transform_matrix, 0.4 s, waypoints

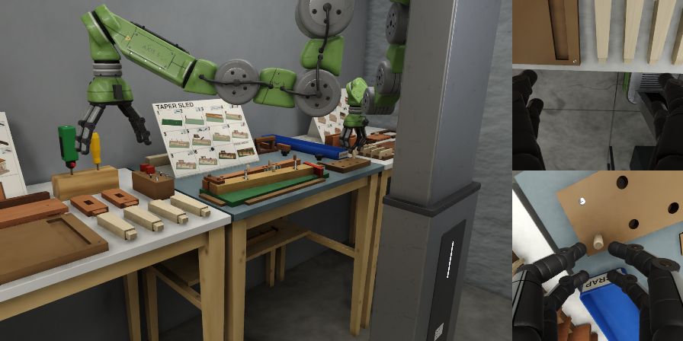R 469 -560 65, 0 0 -100, 37 93 0, 22, tips 18 -19 146, 18 19 146, -18 19 147, -18 -18 147. L 411 527 244, 0 0 -100, 0 -100 0, 126, tips 18 74 147, 18 -74 147, -18 -74 147, -18 74 147. Base. Camera -467 908 436, 70 -66 -27, -69 -73 1
right matrix: -0.928 0.371 0.000 0.469 0.371 0.928 0.005 -0.560 0.002 0.005 -1.000 0.065; gripper: 0.022; thumb: 0.018 -0.019 0.146; index: 0.018 0.019 0.146; middle: -0.018 0.019 0.147; ring: -0.018 -0.018 0.147
left matrix: 1.000 0.000 -0.002 0.411 0.000 -1.000 -0.002 0.527 -0.002 0.002 -1.000 0.244; gripper: 0.126; thumb: 0.018 0.074 0.147; index: 0.018 -0.074 0.147; middle: -0.018 -0.074 0.147; ring: -0.018 0.074 0.147
base: 0.000 0.000 0.000

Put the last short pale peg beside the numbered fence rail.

right matrix: -0.926 0.378 -0.002 0.470 0.378 0.926 -0.003 -0.560 0.001 -0.003 -1.000 0.045; gripper: 0.023; thumb: 0.018 -0.019 0.147; ring: -0.018 -0.018 0.146
left matrix: 1.000 0.000 -0.002 0.411 0.000 -1.000 -0.004 0.527 -0.002 0.004 -1.000 0.244
